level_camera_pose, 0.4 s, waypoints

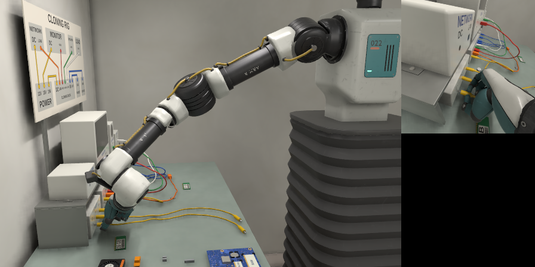R -278 451 841, -47 88 1, -7 -5 100, 0, tips 18 34 106, 19 55 108, 7 45 62, -10 43 56, -22 42 51. Base. Camera 470, 0 21 98, 100 0 0
R430613460453588501493495600000t500500500i500500500m500500500r500500500l500500500 B500500500

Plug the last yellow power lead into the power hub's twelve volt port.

R429613460453588501493495600000t501505498i501495497
